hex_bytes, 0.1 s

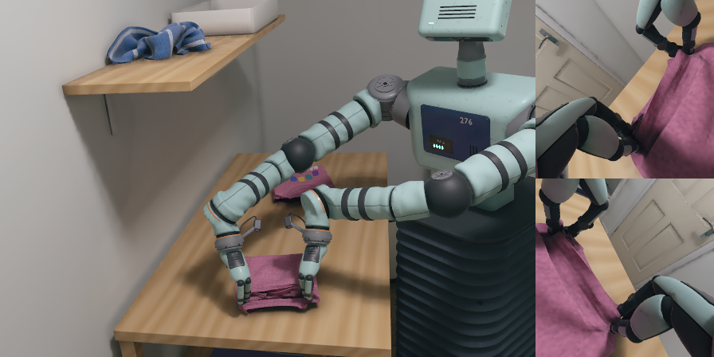R -107 706 1025, -2 100 7, 24 7 -97, 0, tips 12 29 104, 18 41 105, 3 42 106. L 41 706 1028, 2 100 7, 27 -7 96, 2, tips 14 -31 105, 18 -45 106, 7 -46 106. Base. Camera 739, -3 38 93, 100 8 0

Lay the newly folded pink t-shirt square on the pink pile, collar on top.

80E7EF7927CE7FE814FFF8008008008008008008008008007FE81179882A805813FFF800800800800800800800800800800800800
